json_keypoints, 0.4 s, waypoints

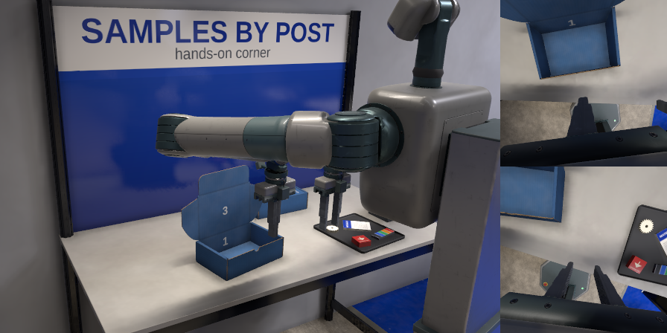R 405 -161 938, 0 1 -100, -3 -100 -1, 50. L 449 57 955, 1 0 -100, -2 -100 0, 0. Base. Camera -487 1020 1589, 70 -65 -30, -67 -74 3
{"right": {"points": [404.3, -162.0, 1058.3, 405.5, -126.3, 938.5, 403.7, -195.9, 938.0]}, "left": {"points": [447.9, 56.4, 1075.2, 448.6, 46.8, 955.2, 448.9, 66.8, 955.3]}, "base": [0.0, 0.0, 0.000]}

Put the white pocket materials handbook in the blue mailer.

{"right": {"points": [409.4, -159.4, 1056.5, 410.1, -124.0, 936.7, 408.3, -193.6, 936.4]}, "left": {"points": [453.2, 59.0, 1072.5, 453.3, 49.1, 952.5, 453.7, 69.1, 952.5]}, "base": [-12.4, -5.1, 0.000]}
